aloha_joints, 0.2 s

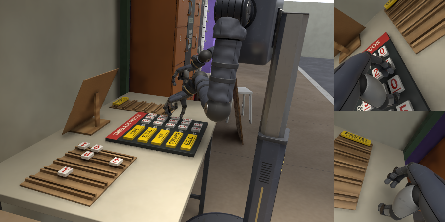R joints 26 74 -63 118 15 -38 84, 460 -298 979, 11 21 -97, 99 -9 10, 43, tips 15 18 125, 24 75 126, 6 76 125, -10 40 66, -22 39 59. L joints -1 7 -57 108 -32 -86 65, 345 -11 898, 1 0 -100, -99 -16 -1, 42, tips 15 -18 124, 24 -75 126, 7 -76 125, -10 -43 56, -22 -42 51. Torso joints 879. Base. Camera -164 1169 1344, 41 -86 -32, -89 -44 6
[-0.025, 0.117, -0.995, 1.884, -0.553, -1.497, 1.134, 0.43, 0.015, -0.018, 0.124, 0.024, -0.075, 0.126, 0.007, -0.076, 0.125, -0.010, -0.043, 0.056, -0.022, -0.042, 0.051, 0.456, 1.286, -1.103, 2.055, 0.253, -0.661, 1.463, 0.44, 0.015, 0.018, 0.125, 0.024, 0.075, 0.126, 0.006, 0.076, 0.125, -0.010, 0.040, 0.066, -0.022, 0.039, 0.059, 0.879, 0.000, 0.000, 0.000]

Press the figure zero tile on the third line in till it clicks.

[-0.001, 0.122, -0.993, 1.859, -0.602, -1.461, 1.156, 0.44, 0.015, -0.019, 0.124, 0.024, -0.075, 0.126, 0.007, -0.075, 0.125, -0.010, -0.041, 0.061, -0.022, -0.040, 0.055, 0.457, 1.285, -1.103, 2.054, 0.255, -0.661, 1.461, 0.44, 0.015, 0.018, 0.125, 0.024, 0.075, 0.126, 0.006, 0.076, 0.125, -0.010, 0.040, 0.066, -0.021, 0.039, 0.060, 0.879, 0.000, 0.000, 0.000]
